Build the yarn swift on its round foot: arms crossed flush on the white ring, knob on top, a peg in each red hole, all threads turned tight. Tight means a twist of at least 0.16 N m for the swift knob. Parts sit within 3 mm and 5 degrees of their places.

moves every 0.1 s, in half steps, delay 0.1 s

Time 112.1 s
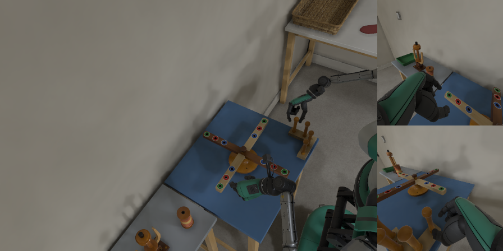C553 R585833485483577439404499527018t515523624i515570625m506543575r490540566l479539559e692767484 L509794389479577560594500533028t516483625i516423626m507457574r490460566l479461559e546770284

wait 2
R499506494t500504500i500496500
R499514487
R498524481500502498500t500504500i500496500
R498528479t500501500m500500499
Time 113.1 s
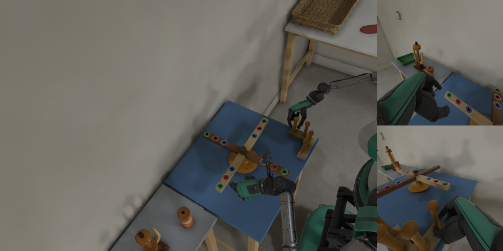C553 R585839480482578439404500528008t515530624i516563625m506543573r490541565l479539559e690767484 L509794389479577560594500533028t516483625i516423626m507457574r490460566l479461559e546770284

Rt500503500i500496500
Rt499504500i500495500
Rt500505500i501494500
Rt500503499i501496499m500500499r500500499l500500499
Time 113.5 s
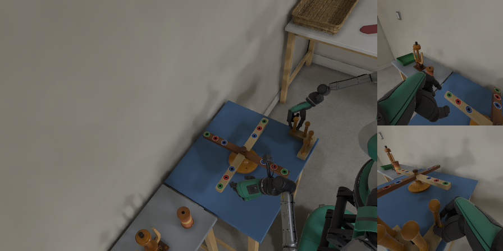C553 R584840479482578439404500528005t515532624i516560626m506543574r490540566l479539560e690767485 L509794389479577560594500533028t516483625i516423626m507457574r490460566l479461559e546770284

Rt501507498i501493497m500500497r500500497l501500497
R502494498i501493497
R502480498t501510498i501491498m500500497r500500497
R495458495i501491498m500500497r500500497l501500497
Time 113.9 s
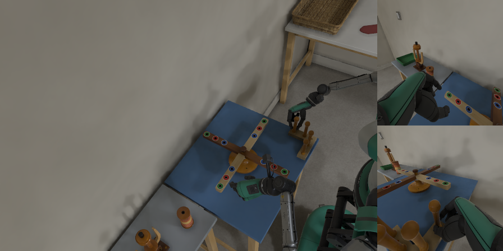C553 R585840479482578439404500528004t515532624i516558625m506544572r490540564l479539558e690767485 L509794389479577560594500533028t516483625i516423626m507457574r490460566l479461559e546770284

R485436486t501509498m500500497r500500497
R463430471500502498500
R440440454500504498500m500500497r500500497l500501498
R423456442500504500500
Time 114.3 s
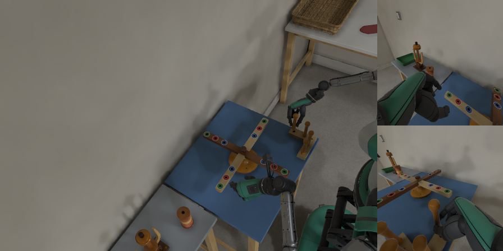C553 R581829477482578440404500529003t515533625i516559626m506544569r490540561l480539555e692766484 L509794389479577560594500533028t516483625i516423626m507457574r490460566l479461559e546770284

R415464438500506500500
R414464436500506500500m500500497r500501499l500501499
R416462436500506500500
R416464436500506500500
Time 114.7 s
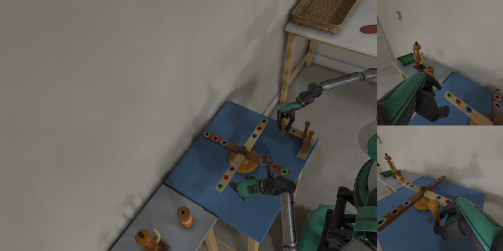C553 R565821464480578440405500532003t515533625i516559626m507544566r490540559l479540553e681767488 L509794389479577560594500533028t516483625i516423626m507457574r490460566l479461559e546770284

R415466438500506500500m500501499r499501499l500501499e415496516
R414470436500506500500e405490512
R412474435500506502500e403490505
R412482434500506502500e398494498
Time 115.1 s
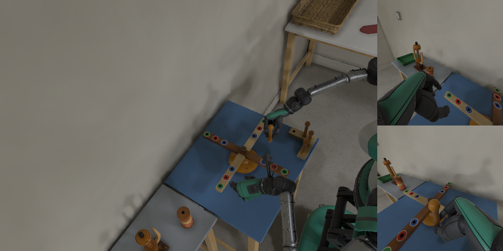C553 R547813451478578441406500535004t515533625i516559626m507545564r490541558l478541552e663767492 L509794389479577560594500533028t516483625i516423626m507457574r490460566l479461559e546770284

R412484435500508502500
R412492435
R410496435498506500500
R410502435498506500500
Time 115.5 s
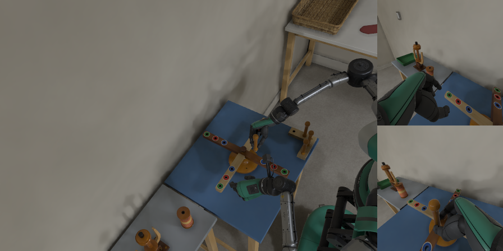C553 R529811438476578442407500538004t515533625i516559626m507545564r490541557l478542552e642766490 L509794389479577560594500533028t516483625i516423626m507457574r490460566l479461559e546770284

R412502434500506500500e400502460
R412502434500506500500e402500452
R412502435500506500500e408502445
R419508441500506502500e420508444
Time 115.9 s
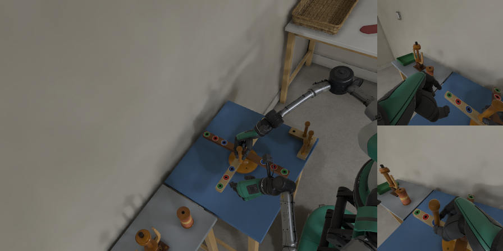C553 R511811424475578442409500540004t515533625i516559626m507545564r490541557l478542552e621766482 L509794389479577560594500533028t516483625i516423626m507457574r490460566l479461559e546770284

R431512450500506502500
R454522467
R479528485500504500500
R494526499
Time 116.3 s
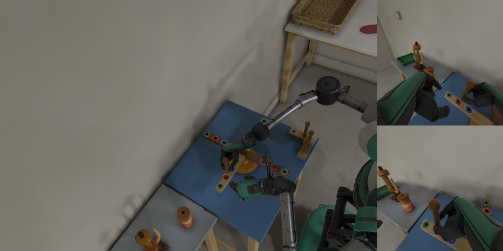C553 R497813414473577443410500543004t515533625i516559626m507545564r490541557l478542552e607768472 L509794389479577560594500533028t516483625i516423626m507457574r490460566l479461559e546770284

hold
R502502502
hold
hold
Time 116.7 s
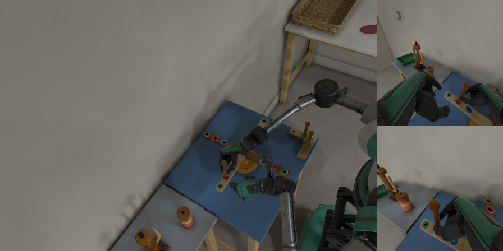C553 R496816414472578443410500544004t515533625i516559626m507545564r490541557l478542552e606770471 L509794389479577560594500533028t516483625i516423626m507457574r490460566l479461559e546770284

hold
R500504500500498502500
R500508498501494504500
R500518498
R500524500
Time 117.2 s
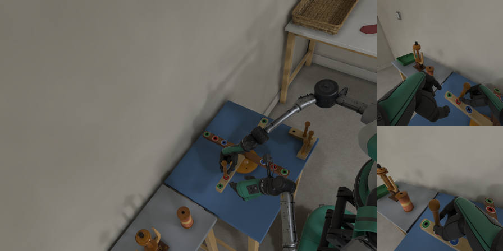C553 R496817413472577443409498542004t515533625i516559626m507545564r490541557l478542552e607771471 L509794389479577560594500533028t516483625i516423626m507457574r490460566l479461559e546770284

R500526500
R498522502
hold
R500504500
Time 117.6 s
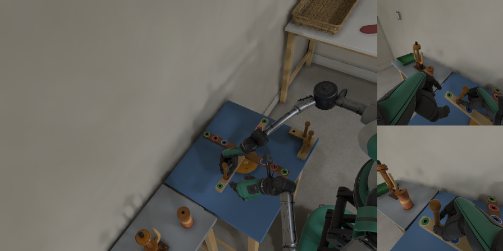C553 R496822413472577443409498541004t515533625i516559626m507545564r490541557l478542552e607773470 L509794389479577560594500533028t516483625i516423626m507457574r490460566l479461559e546770284

hold
hold
hold
R500500500t501504499i501495499
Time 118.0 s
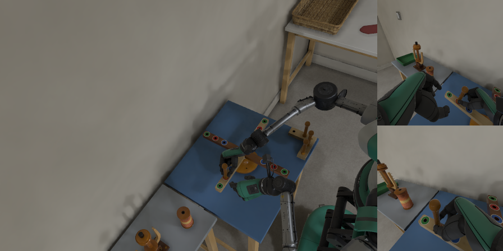C553 R496823413472577443409498541004t515533625i516559626m507545564r490541557l478542552e607774470 L509794389479577560594500533028t516483625i516423626m507457574r490460566l479461559e546770284

Rt499500500i500499500
Rt500499500i500501500
Rt500498500i500502500
Rt501498500
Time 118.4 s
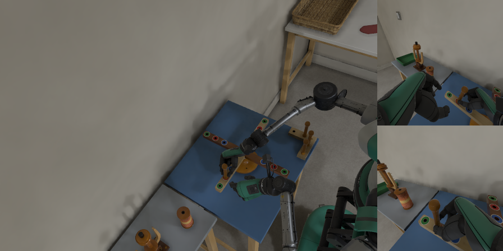C553 R496823413472577443409498542006t515532625i516560627m507545564r490541557l478542552e607774470 L509794389479577560594500533028t516483625i516423626m507457574r490460566l479461559e546770284

Rt500497500i499503500
R500498502t500493500i499509499m500500502r500500502l500499502
R502496502t500492500i499510499m500499507r500500504l500500503
R503494505t500495499r500499503l500498505
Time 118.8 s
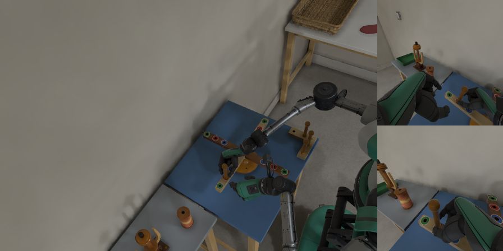C553 R496823414472577443409498542014t515527625i515565626m507545565r490541558l478541553e607774470 L509794389479577560594500533028t516483625i516423626m507457574r490460566l479461559e546770284

R505490505i500503500m499501504r500498504l500500503
R506482511m500500502r500498503
R511472517m500500502r500499503l500500502e513478515
R521448525m500500502
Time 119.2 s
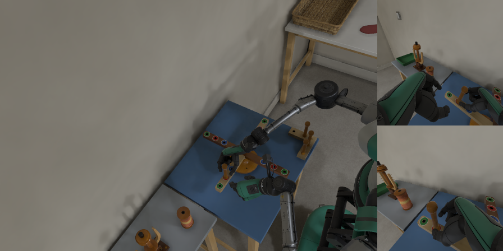C553 R497820415472577443409498542019t515523624i515571626m506544571r490539563l478541557e608773471 L509794389479577560594500533028t516483625i516423626m507457574r490460566l479461559e546770284

R532424532m500500502r500501502
R540406533l501500501
R546404531e548454535
R560414534m500500501l501499501e559458538
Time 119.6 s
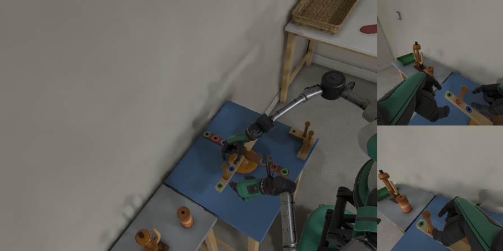C553 R503805422471577443409498542019t515523624i515571626m507544573r490540565l478540559e614766477 L509794389479577561594500533028t516483625i516423626m507457574r490460566l479461559e546770284

R575428541r500500501e573466541
R587450550
R596470556
R600488559
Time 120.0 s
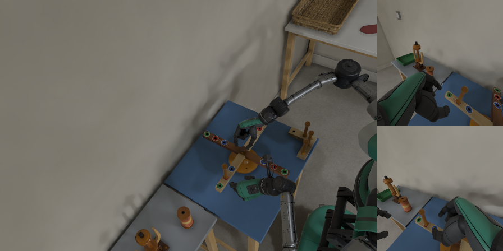C553 R518792430471577443410498543019t515523624i515571626m507544574r490540566l479539559e628759485 L509794389479577561594500533028t516483625i516423626m507457574r490460566l479461559e546770284

R600496559
R600502559500498498500
R600502559
R600502559
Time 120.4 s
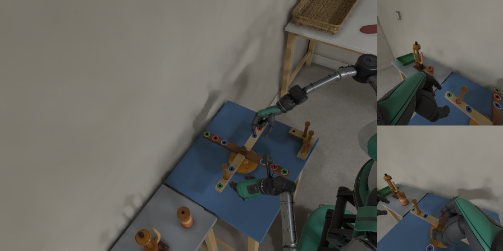C553 R538791442471577443409498542019t515523624i515571626m507544574r490540566l479539559e650761492 L509794389479577561594500533028t516483625i516423626m507457574r490460566l479461559e546770284

R602502559
R602502559
R600502559
R600502559
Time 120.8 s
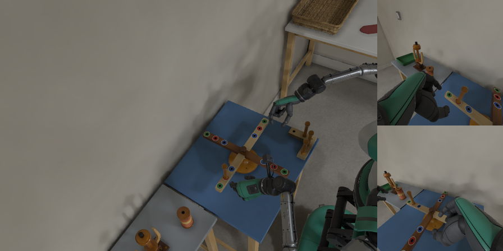C553 R558791454471577443410498543019t515523624i515571626m507544574r490540566l479539559e675763490 L509794389479577561594500533028t516483625i516423626m507457574r490460566l479461559e546770284

R600504559e604512457
R600510559e597520450
R596520558
R590538555
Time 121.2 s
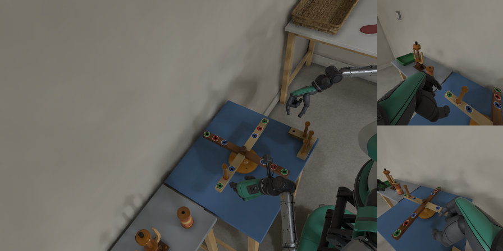C553 R578792466471577443410498543019t515523624i515571626m507544574r490540566l479539559e696766481 L509794389479577560594500533028t516483625i516423626m507457574r490460566l479461559e546770284

R581560551
R565580541
R550594532500500498500
R538604525e521510480
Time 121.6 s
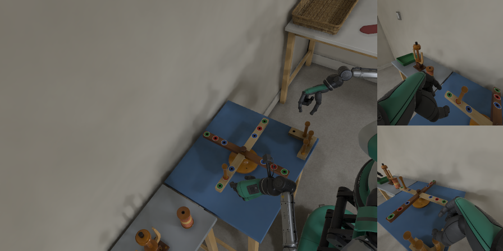C553 R593805475472577443410498543019t515523624i515571626m507544574r490540566l479539559e710769471 L509794389479577561594500533028t516483625i516423626m507457574r490460566l479461559e546770284

R531606519e508514490
R519600506e500508500
R511590496e495508505
R499564487
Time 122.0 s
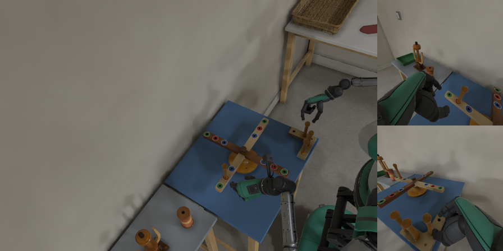C553 R599826478472577443410499543019t515523624i515571626m507544574r490540566l479539559e712771468 L509794389479577560594500533028t516483625i516423626m507457574r490460566l479461559e546770284

R494540482
R493516486
hold
hold
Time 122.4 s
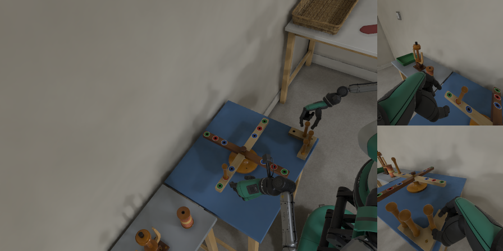C553 R598834475472578443410499543019t515523624i515571626m507544574r490540566l479539559e710771470 L509794389479577560594500533028t516483625i516423626m507457574r490460566l479461559e546770284

hold
hold
R497504495498502500500t500504501i500494500
R496512491
R493520486t500504500
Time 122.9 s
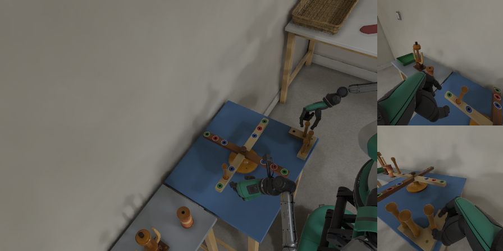C553 R598834474472577443410500543016t515525624i515568626m507544574r490540566l479539559e710771470 L509794389479577560594500533028t516483625i516423626m507457574r490460566l479461559e546770284

R491522484500502500500t500503499i500495499
R491520486t500502500i500499500
R494516489t500502500i500496500
R495510493t500503500i501495500
